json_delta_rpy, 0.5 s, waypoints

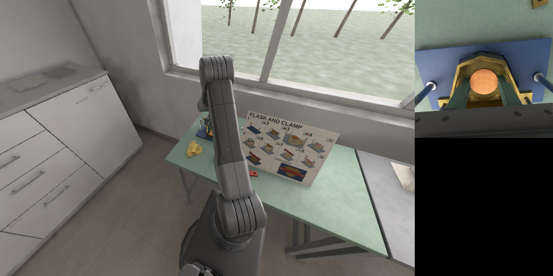R 553 291 879, -1 0 -100, 1 100 0, 47. Base. Camera -95 36 1564, 62 29 -73, 42 -91 0

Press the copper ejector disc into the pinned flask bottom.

{"arm": {"position": {"x": -0.2, "y": 0.3, "z": -0.9}, "grip": 0.56}, "base": {"forward": 0.2, "left": -0.2, "turn_left": 0.0}}
